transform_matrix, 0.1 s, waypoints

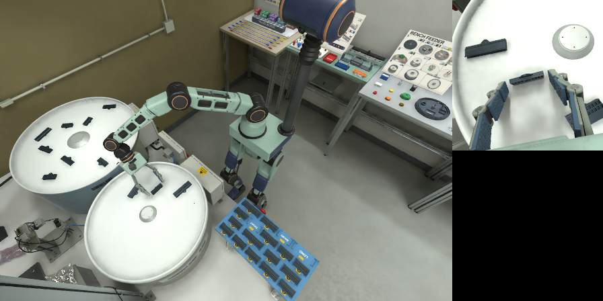R 578 -161 30, -6 56 -82, 100 9 -1, 79. Base. Camera 657 446 1011, -40 -41 -82, -70 72 -3
matrix: -0.067 0.996 -0.058 0.578 0.821 0.088 0.565 -0.161 0.568 -0.010 -0.823 0.030; gripper: 0.079
base: 0.000 0.000 0.000

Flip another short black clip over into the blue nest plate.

matrix: -0.084 0.996 -0.034 0.579 0.956 0.090 0.278 -0.152 0.280 -0.009 -0.960 0.037
base: 0.001 -0.001 0.000
